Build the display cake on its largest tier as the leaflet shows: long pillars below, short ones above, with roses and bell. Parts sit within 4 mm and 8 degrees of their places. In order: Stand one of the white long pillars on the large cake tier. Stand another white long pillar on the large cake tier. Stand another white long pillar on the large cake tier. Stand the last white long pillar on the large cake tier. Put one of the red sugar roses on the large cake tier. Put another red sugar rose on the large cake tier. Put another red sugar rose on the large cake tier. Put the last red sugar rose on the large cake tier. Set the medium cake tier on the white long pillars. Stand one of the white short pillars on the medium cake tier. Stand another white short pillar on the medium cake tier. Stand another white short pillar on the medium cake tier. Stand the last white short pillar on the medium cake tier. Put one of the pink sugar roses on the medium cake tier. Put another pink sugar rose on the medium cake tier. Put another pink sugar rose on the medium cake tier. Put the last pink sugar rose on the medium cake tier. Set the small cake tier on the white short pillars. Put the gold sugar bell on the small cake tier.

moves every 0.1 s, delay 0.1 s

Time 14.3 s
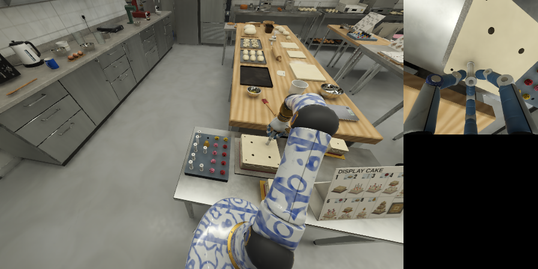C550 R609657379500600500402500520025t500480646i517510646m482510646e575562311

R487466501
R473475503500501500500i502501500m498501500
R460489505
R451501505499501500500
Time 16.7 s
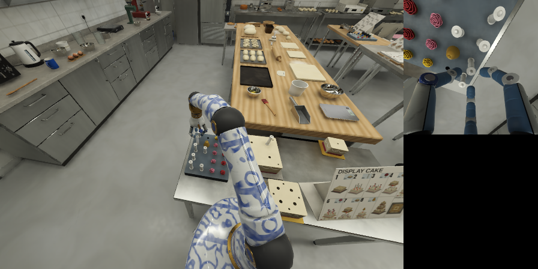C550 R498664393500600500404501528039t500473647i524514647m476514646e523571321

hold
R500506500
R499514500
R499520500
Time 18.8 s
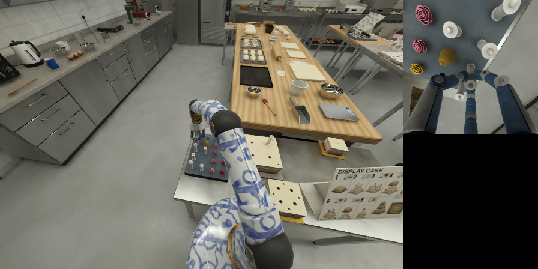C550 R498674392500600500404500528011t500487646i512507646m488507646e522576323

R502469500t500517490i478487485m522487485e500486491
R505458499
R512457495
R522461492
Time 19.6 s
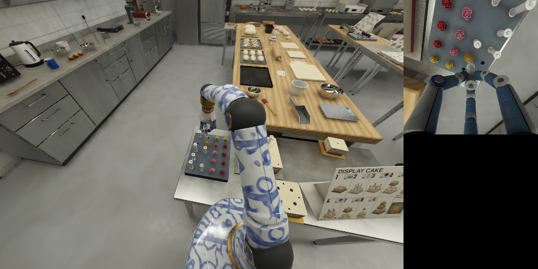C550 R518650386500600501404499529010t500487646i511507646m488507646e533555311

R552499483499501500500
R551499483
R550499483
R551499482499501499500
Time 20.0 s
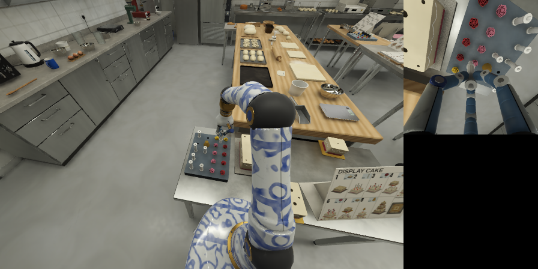C550 R537649379499600500405499530010t500487646i511507646m488507646e541550307

R552499483
R551499483
R551499483500501500500i477488484
R551500483
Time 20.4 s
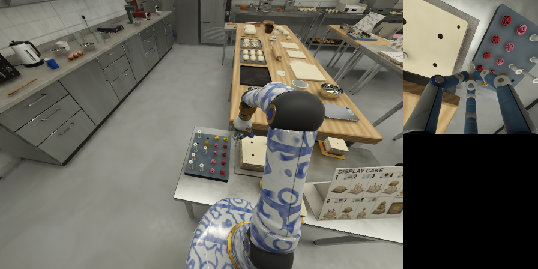C550 R562649370500600500405499531010t500487646i511507646m488507646e552545300

R550500483
R550500483499501499500e514498494
R551500483e514499495
R550501483500501500500
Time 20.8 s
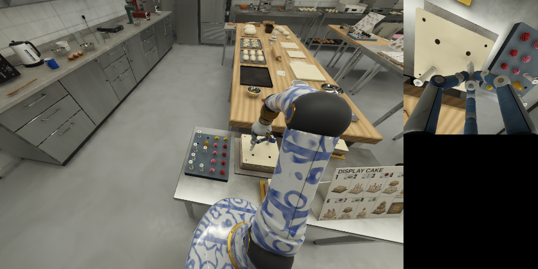C550 R580649363500600500405500532010t500487646i511507646m488507646e557544297

R549501484500501500500
R545501485
R533500489
R522500493
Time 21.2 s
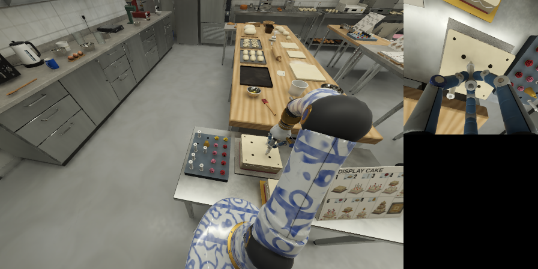C550 R600650356499600500406499533010t500487646i511507646m488507646e565545296

R511499497
R503500499
hold
hold
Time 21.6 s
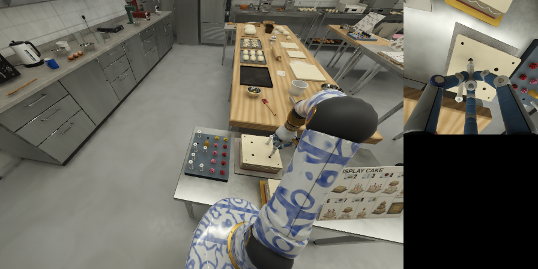C550 R604650355500600500406500533010t500487646i511507646m488507646e567545295

hold
hold
R500504499
R500509499
R501510499
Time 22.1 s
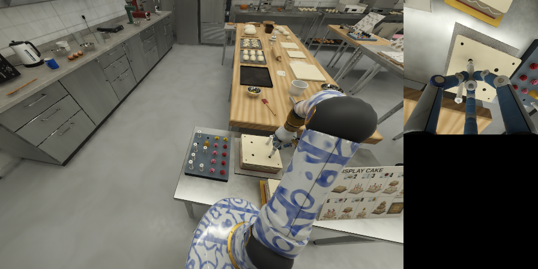C550 R604651355500600500406500533010t500487646i511507646m488507646e567545296

R500510500
R500512500501500500500
R500515500
R500515499
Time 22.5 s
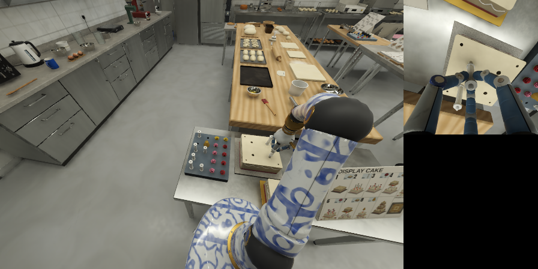C550 R604657355500600500406500533010t500487646i511507646m488507646e569547298

R500512500
R500506500
hold
hold
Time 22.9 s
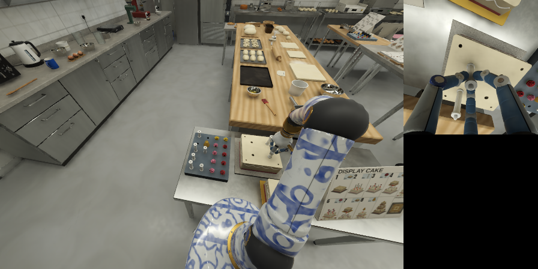C550 R604660355500600501406500533011t500487646i511507646m488507646e570548299

Rt500513493i482491489m517490489
Rt500504498i494497497m506496497
R500499500t500499500i501500500m499500500
R500498500t500499500i501501500m499501500
R500498500t500499500i501501500m499501500
R500497500t500498500i501501500m499501500
R500490500t500494500i505503500m495503500
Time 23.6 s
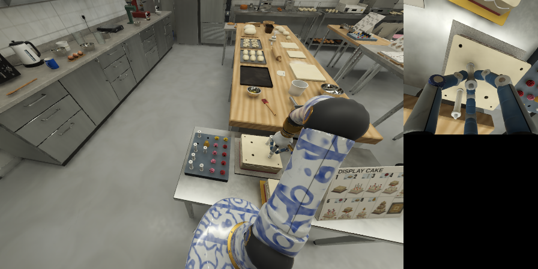C550 R604660355500600501406500533015t500485646i513508646m486508646e570548299

R500481500t500488500i510506500m490505500
R495471501
R488466502500501500500
R473476504
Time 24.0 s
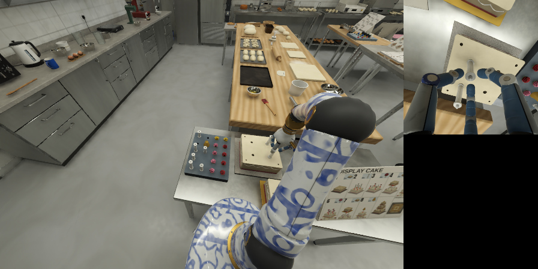C550 R604652355500600501406500533033t500475646i521513646m479512646e567545295

R460489507499502500500
R452501510499503500500i501500500
R447506511500503500500
R445509510500503500500
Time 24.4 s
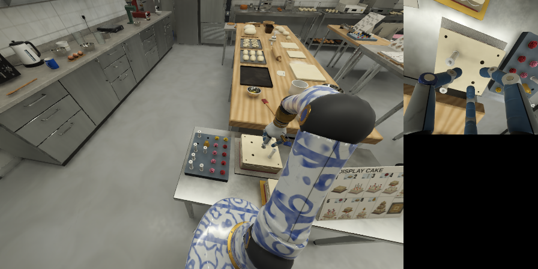C550 R589646358500600500407500536039t500473646i524514647m476514646e560542293

R444510510500503501500
R446510510500503501500e478503509
R445510510500504500500
R444510510500504500500
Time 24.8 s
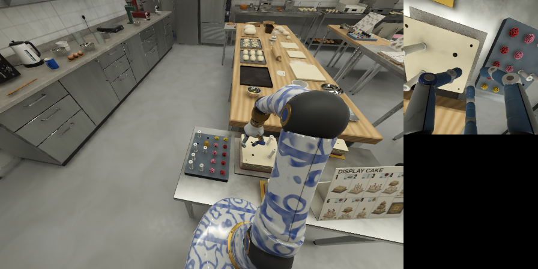C550 R562651364500600500409500541039t500473646i524514647m476514646e548543297

R446510511500504501500
R447510511500504501500
R445511510500503500500
R445510510500503500500
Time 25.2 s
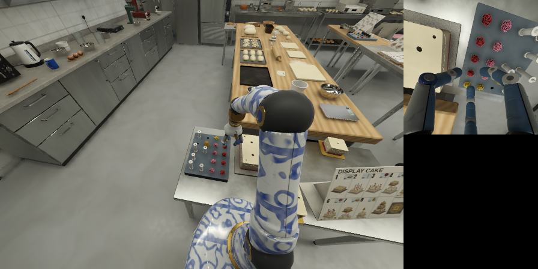C550 R541655368500600500411500546039t500473646i524514647m476514646e542545301

R446510510500504501500
R446510510501504501500
R446510510501503500500
R448509510500502500500
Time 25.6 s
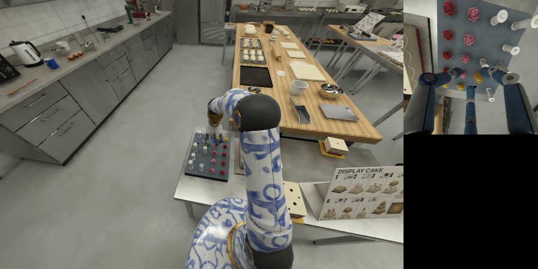C550 R518659373500600500414500551039t500473646i524514647m476514646e532551306

R452509509500502501500
R463507507
R476505505501501501500
R488502502
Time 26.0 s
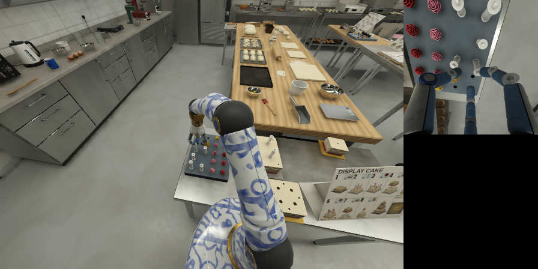C550 R498663377500600499416501554039t500473646i524514647m476514646e522558311

hold
hold
hold
hold
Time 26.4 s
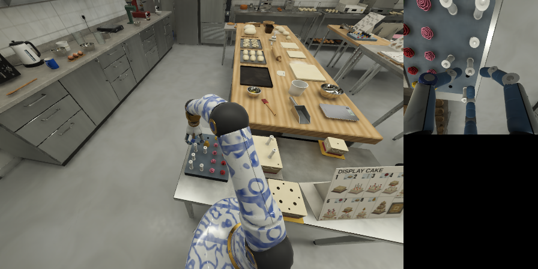C550 R495664377500600500416500554039t500473646i524514647m476514646e520560312

R501506500
R502514500
R501520500
R501522500
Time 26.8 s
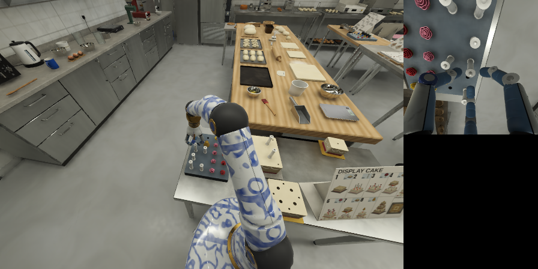C550 R495668377500600500416500554039t500473646i524514647m476514646e520562313

R500518500
R500511500
R500504500
hold
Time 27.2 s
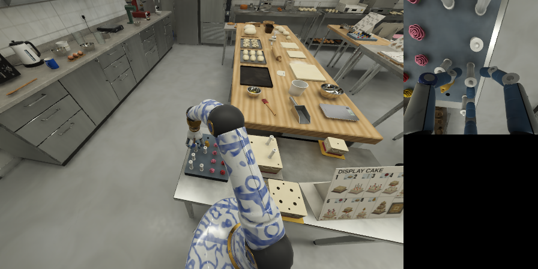C550 R495674377500600500416500554039t500473646i524514647m476514646e519564315

hold
R500501500t500505500i495497500m504498500
Rt500510500i490494500m509495500
R500501500t500511500i490494500m510494500
Rt500511500i490494500m510494500
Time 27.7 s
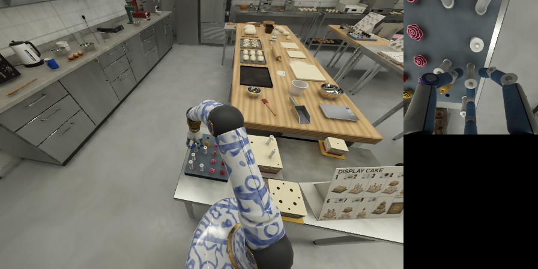C550 R495675377500600500416500554031t500477646i521512647m479512647e519565315

R501501500t500503499i495498498m504498498
Rt500509496i488493494m511494494
R500500500t500515492i481489487m519489488
R500497500t500518491i477487485m522488486
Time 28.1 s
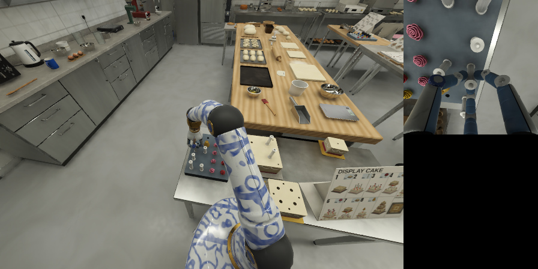C550 R495675378500600500416500554013t500485646i512507646m487507645e519565315

R500490500i478487485
R501482500e499492492
R502469500
R505458500t500516491
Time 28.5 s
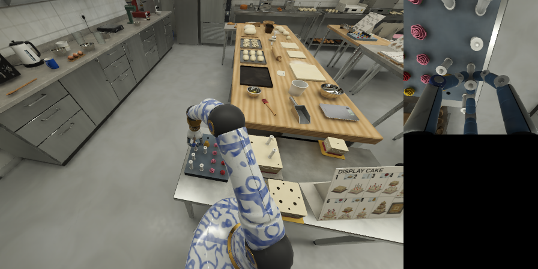C550 R495669377500600500416500554010t500487645i511507645m488507645e520561312

R515453501
R525456501
R536467502
R544480503
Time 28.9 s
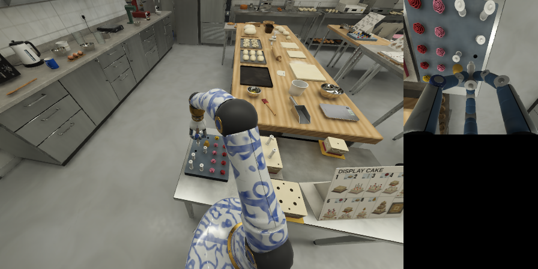C550 R503651378500600501416499554010t500487645i511507645m488507645e527552306

R550491504
R552498504
R553501504
R554501504500499499500
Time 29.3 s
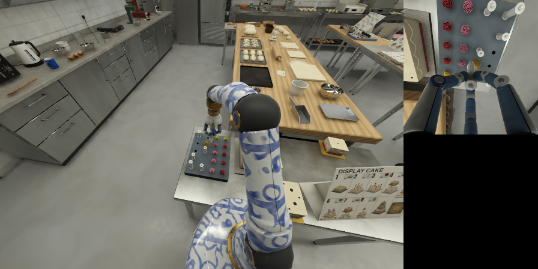C550 R525647379499600500416499554010t500487645i511507645m488507645e536550306

R554501505
R553501505
R553502504500500500500
R554502504
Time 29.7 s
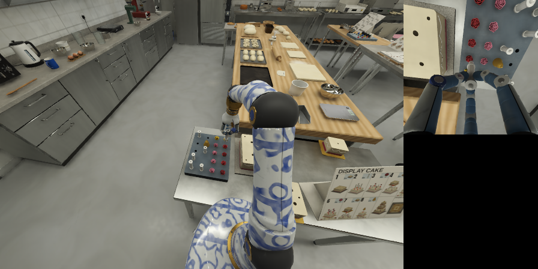C550 R548648381500600500415500553010t500487645i511507645m488507645e546550307

R553501504i480486486
R554501504
R551501504
R547502503500499500500
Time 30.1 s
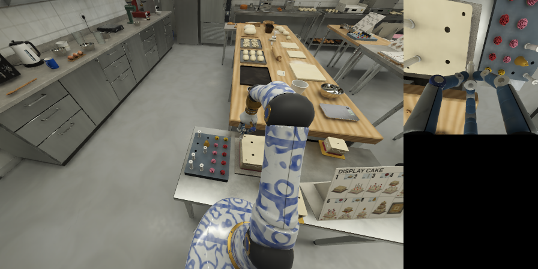C550 R568648382500600500415500553010t500487645i511507645m488507645e554552309

R535501502e512507506
R523500502
R511500501
R504500500
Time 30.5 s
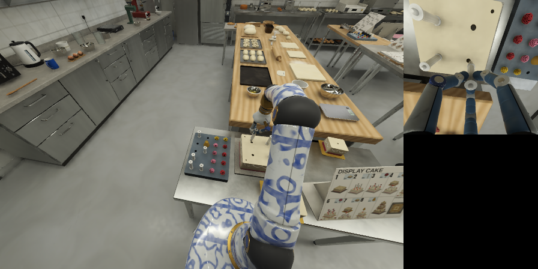C550 R585649383499600500415500552010t500487645i512507645m488507645e560556311

hold
hold
hold
R499506499500500498500
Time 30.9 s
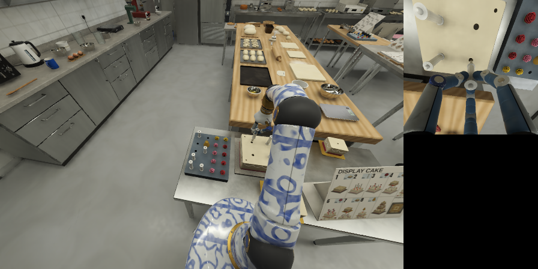C550 R585649383500600500415500552010t500487645i512507645m488507645e560556311

R498511499500500497500
R498511500
R500510500
R501513500
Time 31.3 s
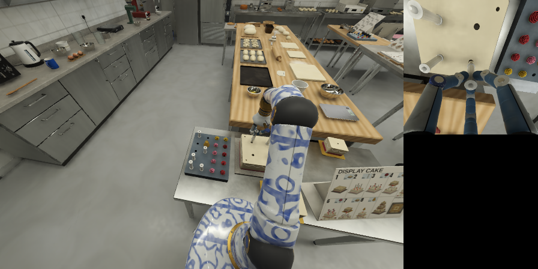C550 R585653383502600500415502552010t500487645i512507645m488507645e559557312

R500515500
R500515500
R500512499
R500506500
